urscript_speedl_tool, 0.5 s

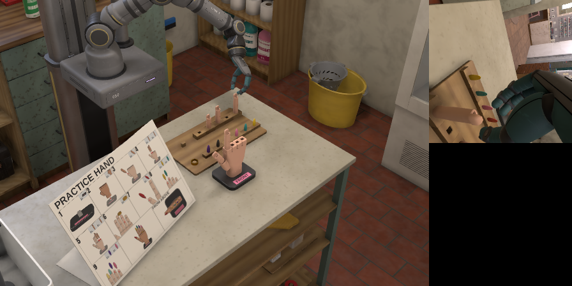R 80 1121 1676, -37 86 -34, 67 0 -74, 27, tips 13 19 104, 18 59 106, 3 59 106. Base. Camera 1251, 0 63 77, 100 0 0

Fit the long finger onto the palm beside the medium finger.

speedl(in_tool([0.019, 0.001, 0.033, 0.00, 0.00, 0.00]), a=5)
rq_move(200)
set_thumb([0.000, 0.016, -0.002])
set_index([0.000, -0.012, -0.002])
set_middle([0.002, -0.006, -0.002])
set_base([0.000, 0.000, 0.000])
